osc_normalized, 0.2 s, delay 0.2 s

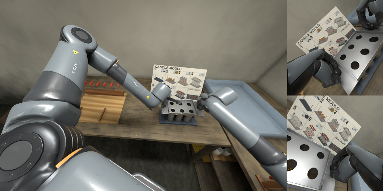R 650 -111 149, -1 -1 -100, 98 18 -1, 20, tips 15 27 123, 25 62 124, 6 65 125, -14 43 56. L 558 103 152, -1 -1 -100, -100 -8 1, 24, tips 16 -25 123, 25 -67 125, 6 -65 125, -14 -43 56. Base. Head 27 45. Camera 123 38 647, 63 32 -70, 46 -89 0

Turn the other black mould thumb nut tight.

[0.000, 0.000, 0.000, 0.000, 0.000, 0.000, 0.90, 0.000, 0.000, 0.000, 0.000, 0.000, 0.000, 0.000, 0.000, 0.000, 0.000, 0.000, 0.000, -0.002, 0.005, 0.000, 0.005, 0.004, 0.477, 0.29, 0.000, 0.000, 0.000, 0.000, 0.000, 0.000, 0.000, -0.013, -0.005, 0.000, 0.014, 0.027, 0.000, 0.000, 0.000, 0.000, 0.000]
